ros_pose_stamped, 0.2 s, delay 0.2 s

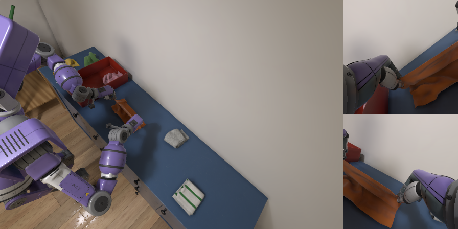R 513 -220 81, 36 20 -91, 93 5 37, 0, tips 11 40 125, 17 50 125, 7 45 63, -10 43 56. L 523 9 83, 37 -5 -93, -92 12 -37, 0, tips 11 -42 124, 17 -51 126, 7 -45 63, -10 -44 56. Base. Camera 180 -614 1000, 49 26 -83, 67 -73 16
right_pose: {position: {x: 0.5128, y: -0.2196, z: 0.0812}, orientation: {x: 0.661, y: 0.720, z: 0.199, w: 0.067}}
right_gripper: {position: 0.0000}
right_thumb: {thumb_x: 0.0110, thumb_y: 0.0397, thumb_z: 0.1253}
right_index: {index_x: 0.0169, index_y: 0.0496, index_z: 0.1251}
right_middle: {middle_x: 0.0066, middle_y: 0.0450, middle_z: 0.0627}
right_ring: {ring_x: -0.0102, ring_y: 0.0430, ring_z: 0.0555}
left_pose: {position: {x: 0.5229, y: 0.0088, z: 0.0831}, orientation: {x: -0.648, y: 0.738, z: -0.144, w: 0.126}}
left_gripper: {position: 0.0000}
left_thumb: {thumb_x: 0.0114, thumb_y: -0.0424, thumb_z: 0.1239}
left_index: {index_x: 0.0166, index_y: -0.0513, index_z: 0.1255}
left_middle: {middle_x: 0.0067, middle_y: -0.0449, middle_z: 0.0626}
left_ring: {ring_x: -0.0099, ring_y: -0.0435, ring_z: 0.0555}
base: {forward: 0.0000, left: 0.0000, turn_left: 0.000}

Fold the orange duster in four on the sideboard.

right_pose: {position: {x: 0.4987, y: -0.2195, z: 0.0557}, orientation: {x: 0.655, y: 0.717, z: 0.219, w: 0.087}}
right_thumb: {thumb_x: 0.0176, thumb_y: 0.0638, thumb_z: 0.1158}
right_index: {index_x: 0.0208, index_y: 0.0285, index_z: 0.1156}
right_middle: {middle_x: 0.0066, middle_y: 0.0448, middle_z: 0.0633}
right_ring: {ring_x: -0.0102, ring_y: 0.0429, ring_z: 0.0558}
left_pose: {position: {x: 0.5087, y: 0.0081, z: 0.0575}, orientation: {x: -0.643, y: 0.733, z: -0.167, w: 0.147}}
left_thumb: {thumb_x: 0.0172, thumb_y: -0.0627, thumb_z: 0.1156}
left_index: {index_x: 0.0202, index_y: -0.0300, index_z: 0.1163}
left_middle: {middle_x: 0.0067, middle_y: -0.0441, middle_z: 0.0632}
left_ring: {ring_x: -0.0099, ring_y: -0.0429, ring_z: 0.0558}
base: {forward: -0.0001, left: -0.0001, turn_left: 0.000}
